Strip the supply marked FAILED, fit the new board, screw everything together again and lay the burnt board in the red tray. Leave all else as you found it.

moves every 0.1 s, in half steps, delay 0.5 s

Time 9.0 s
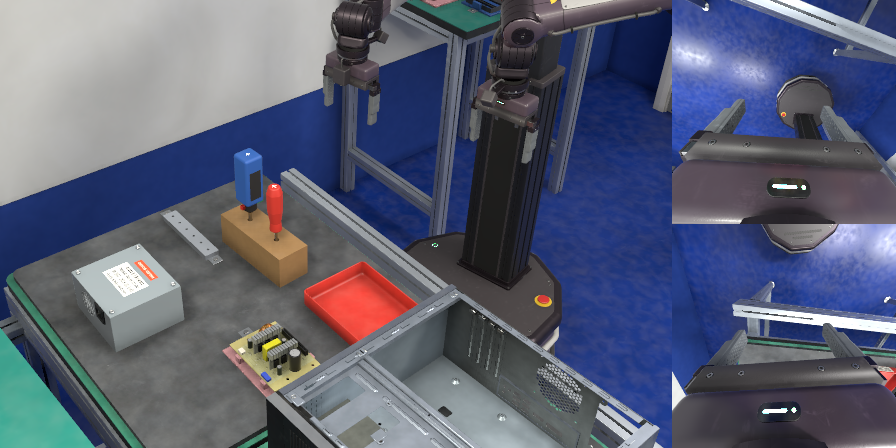C537 R511753681498600498578501438110e549709764 L584745634500600500424500565110e653651623

R527434408476458526500
R537428407476454528500
R549426407476450530500
R561428413476446532500
R573432423477442534500
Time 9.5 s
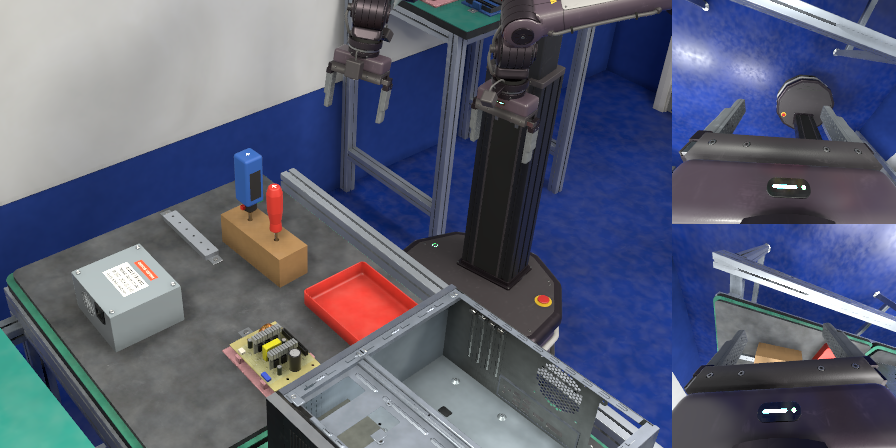C537 R513740661484596479591507460110e540708759 L584745634500600500424500565110e653651623

R583442437479440534500
R591458451483438534500e439462463
R595476467487436536500e435454463
R588496487493434538500e438452467
R578518507499434538500e440448471
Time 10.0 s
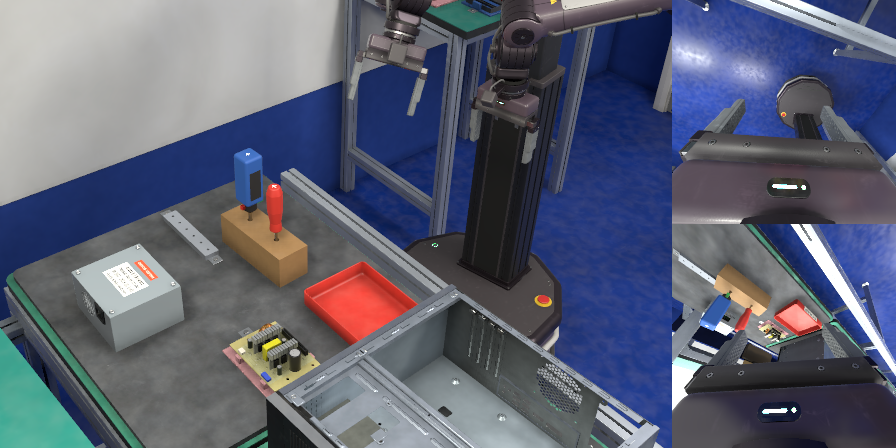C537 R528721636475582448595530503110e525702749 L584745634500600500424500565110e653651623

R564538525505436536500e440442475
R545554539509436536500e442436477
R527558544513436536500e444428475
R513546540516436532500e452422469
R504526532516436526500e460418469
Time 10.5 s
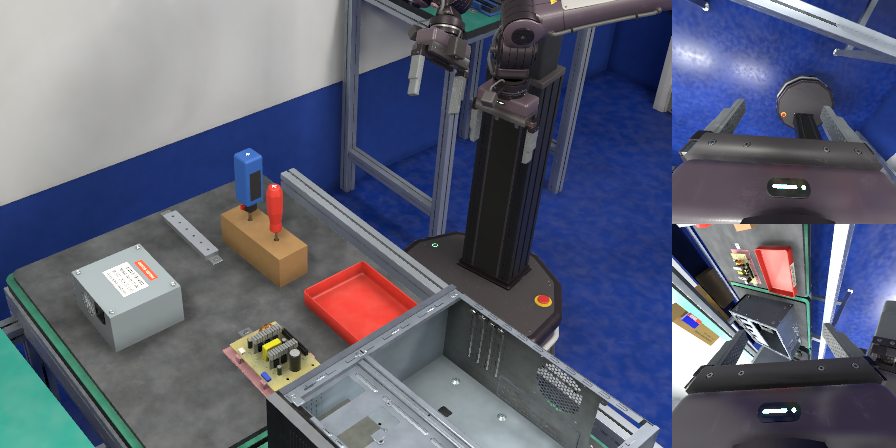C537 R552717628487570429562561549110e508690739 L584745634500600500424500565110e653651623

R494514528518440522500e466416469
R484506530520444522500e474414470
R471502536524450520500e480416474
R457500543526456520500e484416480
R445498547528462518500e490416482
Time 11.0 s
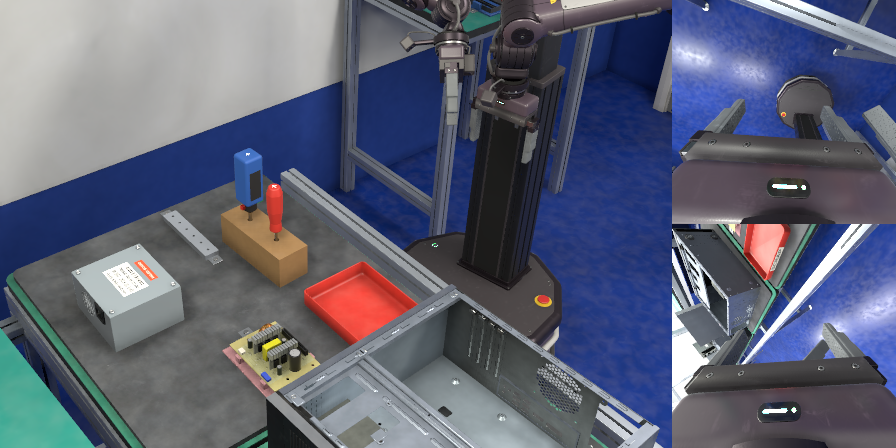C537 R559730638506576435501565576110e494669732 L584745634500600500424500565110e653651623

R437492549528468518500e492420488
R435486551528474516500e494426494
R435480549528480514500e500432492
R435476547526484512500e502434498
R439474545524488512500e506442496
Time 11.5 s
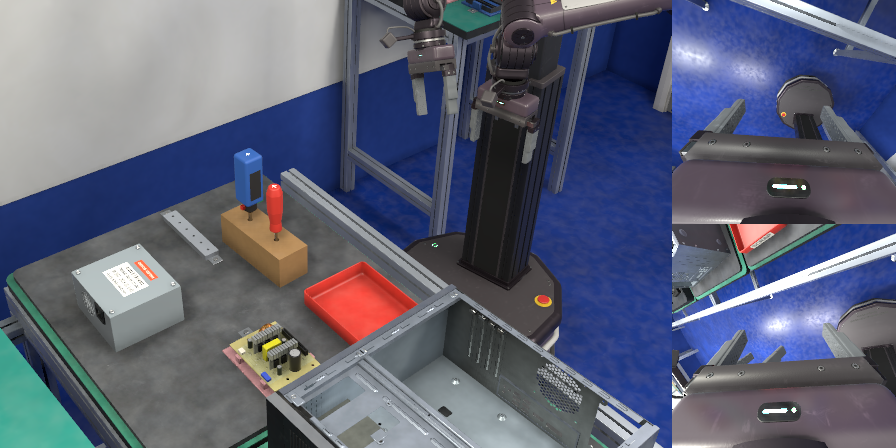C537 R550731648514590459454543578110e488646726 L584745634500600500424500565110e653651623

R445474541522492510500e506452498
R453472537518496508500e506460500
R459476533516498506500e506464502
R468478528514498504500e506472500
R476482520510498504500e506478498
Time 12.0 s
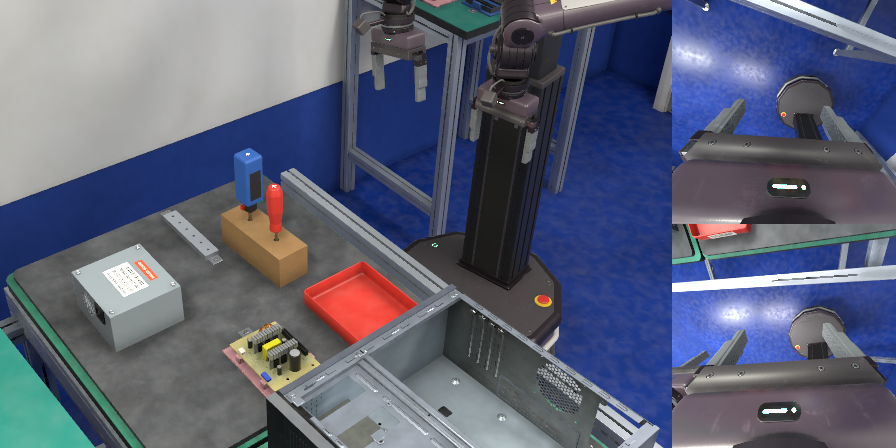C537 R531726660506599485435516575110e487627726 L584745634500600500424500565110e653651623

R484486514506500504500e504488498
R492492510e502494500
hold
hold
hold
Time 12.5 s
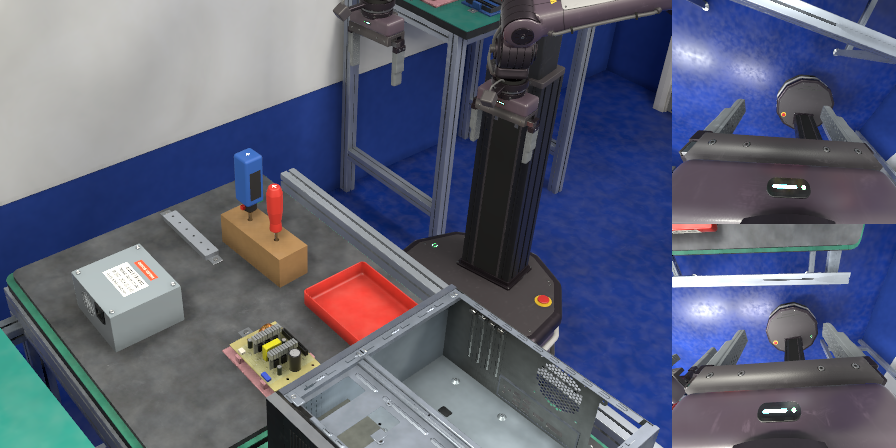C537 R521720667501600499433501574110e488617727 L584745634500600500424500565110e653651623

hold
hold
R500498506
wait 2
L500474502
L500448502e500472494
L500426504e496450490
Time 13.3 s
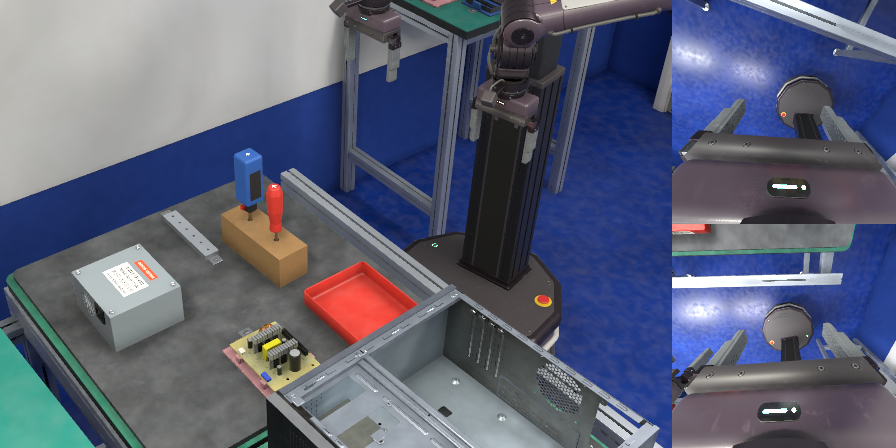C537 R520719668500600500433500574110e488616727 L584745634500600500424500565110e653651623

L502412504e494434490
L500404504e494426492
L500402504e498422496
L500404504e496420502
L500404502e500422506
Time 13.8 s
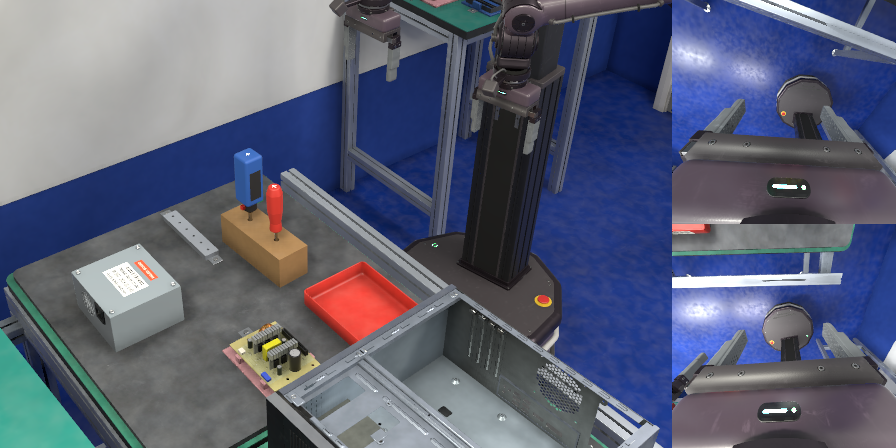C537 R520719668500600500433500574110e488616727 L584735634500600500424500565110e653645622

L500404502e504426510
L500408502e504428514
L500426504e500438516
L500446504e498454514
L500470502e496478506
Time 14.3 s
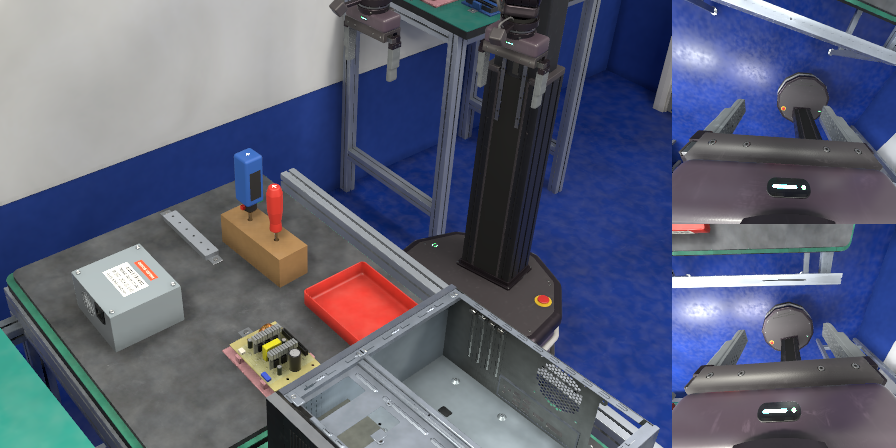C537 R520719668500600500433500574110e488616727 L584709635500600500424500565110e655624622

Le494494500
hold
hold
hold
hold
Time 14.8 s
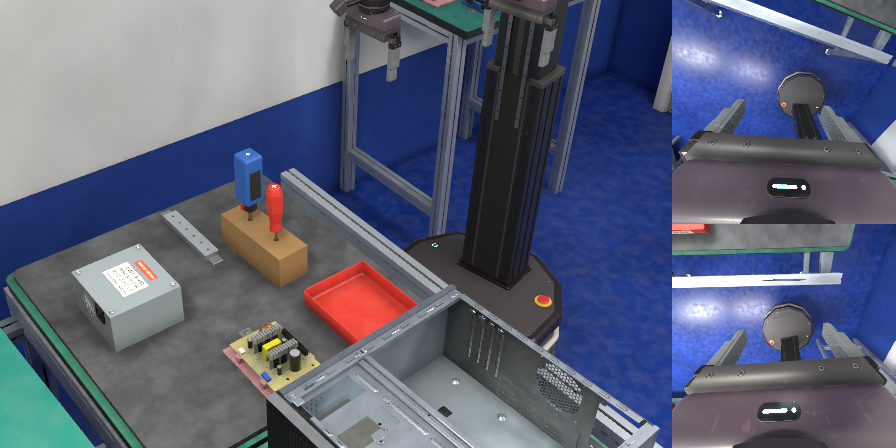C537 R520719668500600500433500574110e488616727 L585691635500600500424500565110e656610626

hold
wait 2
L498498506
hold
L500498506
hold
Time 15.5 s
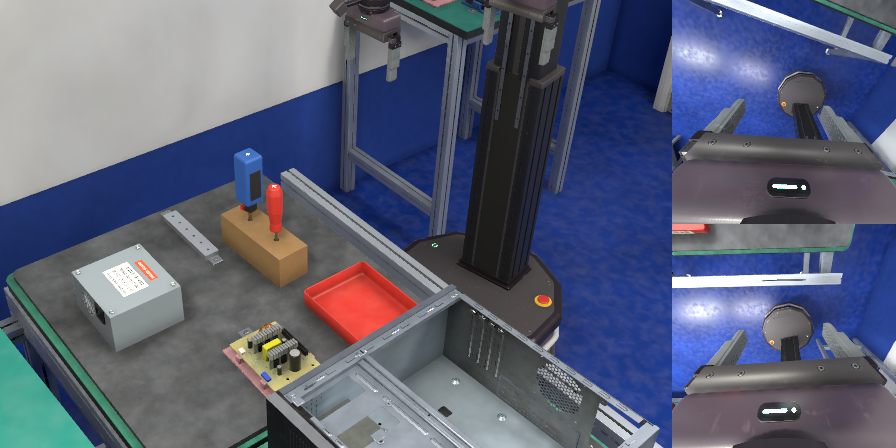C537 R520719668500600500433500574110e488616727 L585691634500600500424500565110e656610626

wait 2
R500506504e502508496 L500504504e494504500
R500516504e502518496 L500514504e494514500
R500526502e502530496 L500526504e496526500
R500534502e502540496 L500536502e496536498
R500544502e500546496 L500544502e494542498
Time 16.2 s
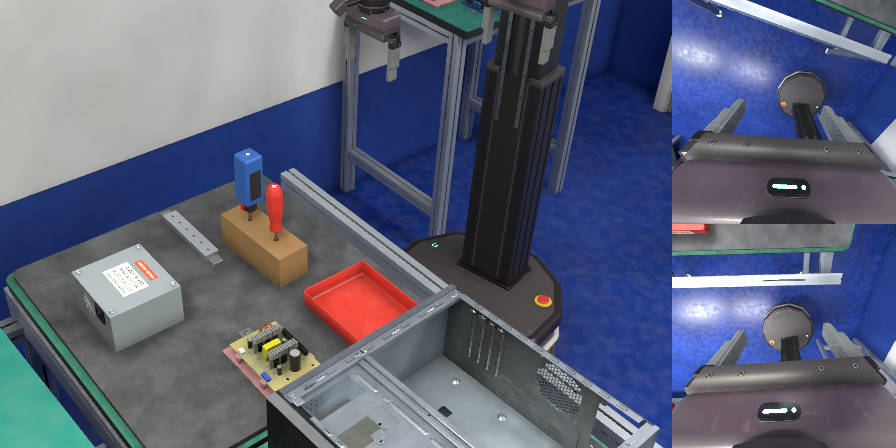C537 R520719668500600500433500574110e488616727 L584691635500600500424500565110e656610626

R500550504e502548494 L500548502e494544496
R500544504e502544496 L500544504e494542498
R502542502e502544496 L500540504e496542498
R502538504e502542498 L502536504e496540500
R500536504e500542498 L502536504e496540500
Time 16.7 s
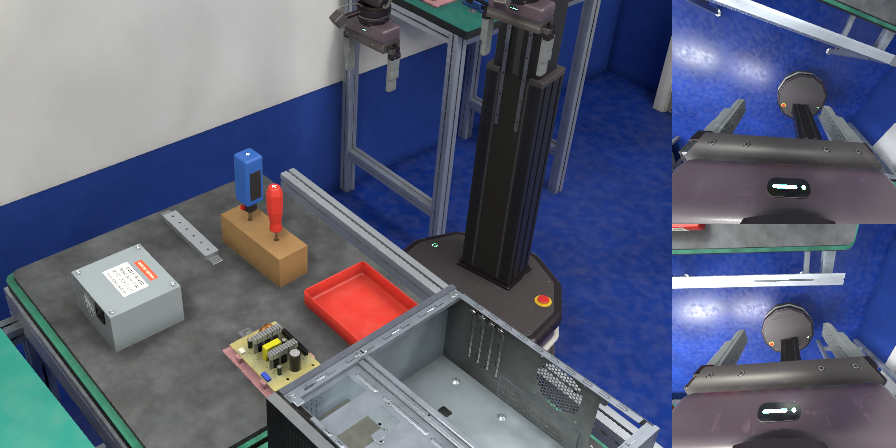C537 R520727668500600500433500574110e488625727 L584700635500600500424500565110e656618626

R500538504e500542498 L500540504e494540498
R500538502e502540496 L500538504e494538498
R500536502e502538496 L500536502e494536500
R500538504e502540498 L500536502e496538500
R500540504e500544498 L500538504e496542500
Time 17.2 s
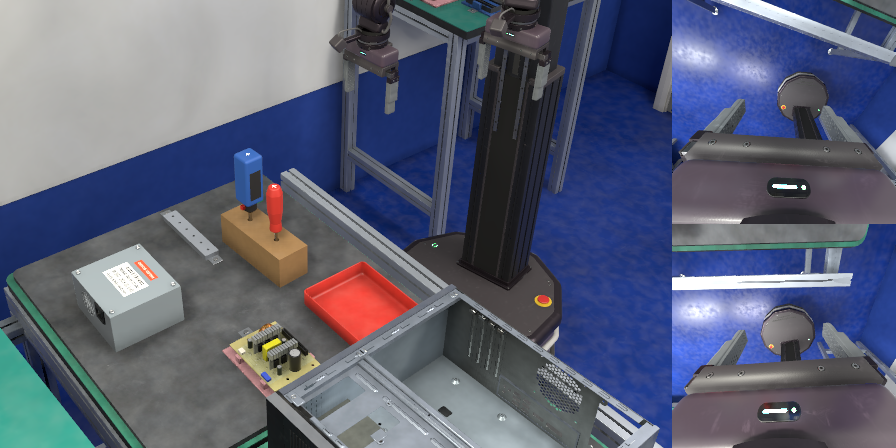C537 R520739668500600500433500574110e488636727 L584712635500600500424500565110e656630625

R500538504e500544498 L500538504e496542498
R500536502e500540498 L500536504e494538498
R500536502e502538496 L500536504e494536500
R500540504e502542498 L500538504e496540500
R500540504e500546498 L500540502e496542500
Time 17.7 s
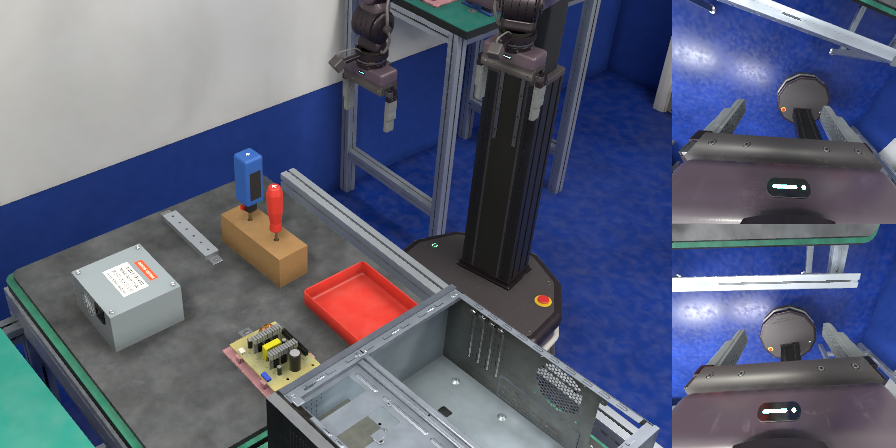C537 R520751668500600500433500574110e488647727 L584723635500600500424500565110e656641625

R500538502e500544498 L500538502e496542498
R500534502e502538498 L500534504e496538500
R500524504e502532500 L500524504e498532502
R502512504 L502512504e496516502
Le496502500
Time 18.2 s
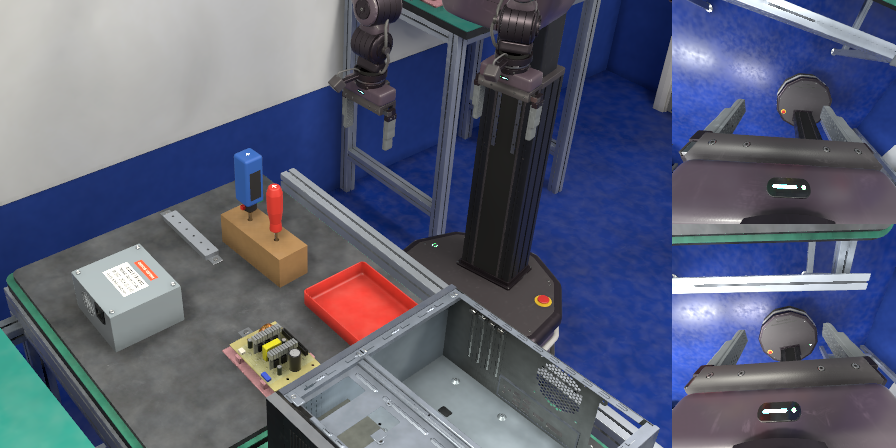C537 R520762668500600500433500574110e488658727 L584734635500600500424500565110e656652625

hold
L500500502
R498500502
hold
B501501499
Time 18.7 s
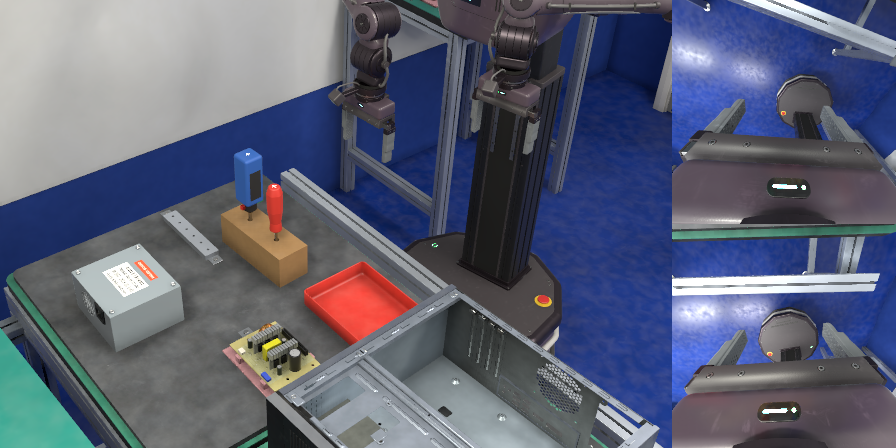C537 R520767668500600500433500574110e488665727 L584740635500600500424500565110e656658626

B505503494
B510506488
B516510481
B522514476
B527517470
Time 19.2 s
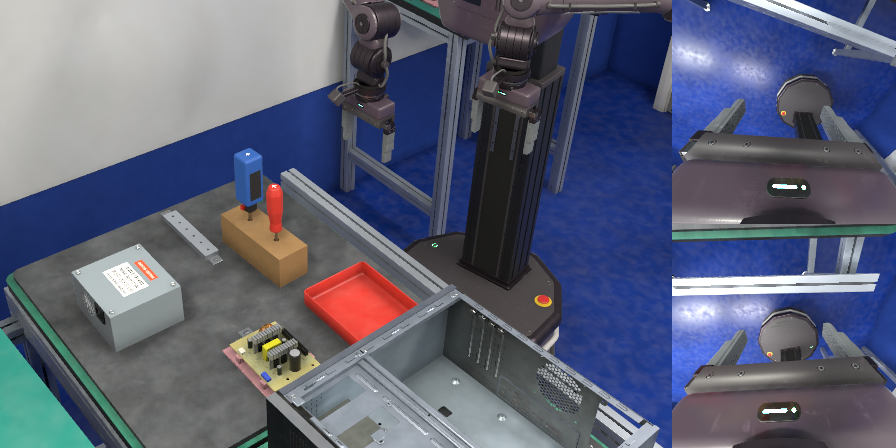C537 R520767668500600500433500574110e488665727 L584740635500600500424500565110e656658626

B531519465
B535521459
B540524455
B543526451
B546527448
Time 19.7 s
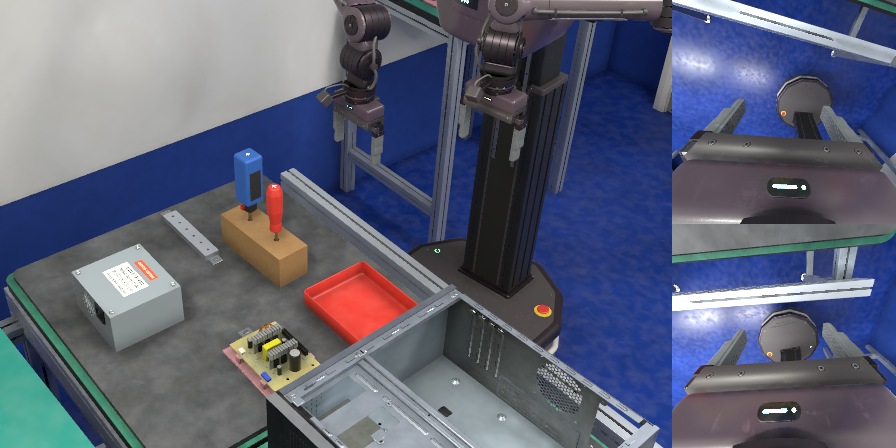C537 R512767664500600500439500579110e486665725 L574740625500600500429500571110e644658611

B548528445
B550529442
B552530441
B553531441
B552531441
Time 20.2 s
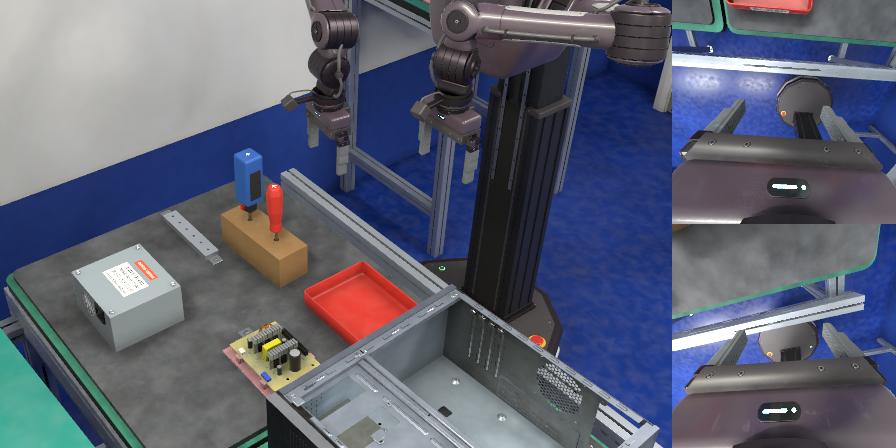C537 R494767656500600500454500589110e479665721 L548740607500600500443500582110e615658580

B552530441
B551529442
B549529444
B546527447
B543526450
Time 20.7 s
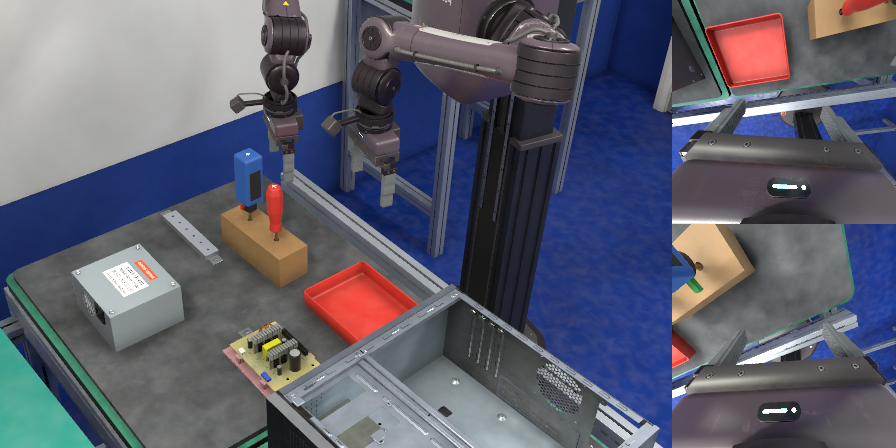C537 R469767650500600500475500597110e469665717 L511740591500600500463500593110e570658550

R504498502 B540524454
B536522458
B532519463
B528517469
B523514475
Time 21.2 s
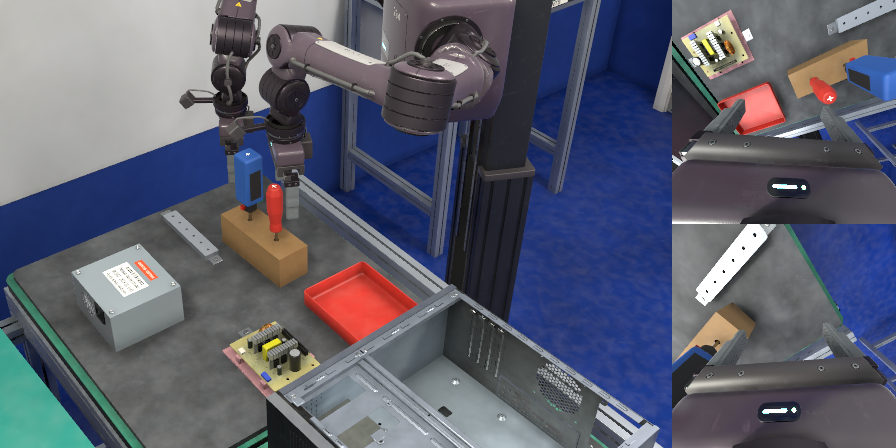C537 R446767651500600500496500600110e460665717 L474740584500600500483500599110e523658531

B517511480
B511508486
R506498502500500500500 B506504492
R504498502
hold
